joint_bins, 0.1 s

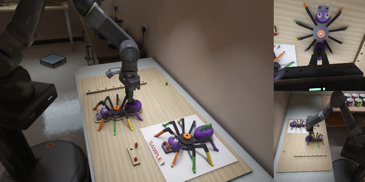R joints -18 47 87 0 46 -23, 562 90 900, 0 0 -100, -65 76 0, 13. Torso joints 503. Base. Camera 708 -548 1399, -14 81 -57, 98 19 2

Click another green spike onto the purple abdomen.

128 128 128 128 128 128 0 128 128 128 128
